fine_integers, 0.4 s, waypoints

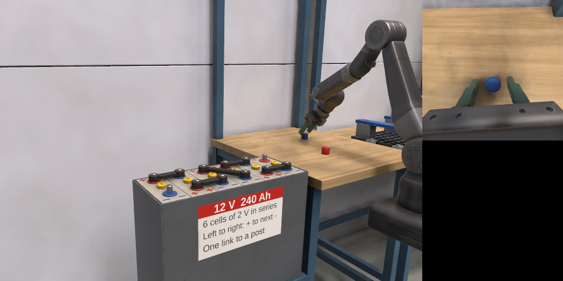R 671 -95 891, 60 6 -80, 10 -99 0, 54. Base. Camera -478 1168 1236, 82 -52 -23, -53 -85 0
67077,-9494,89120,-29481,-1500,-9823,5423,0,0,0

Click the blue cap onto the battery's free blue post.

67176,-9429,87185,-29434,-1514,-9846,5423,-10,-20,-2
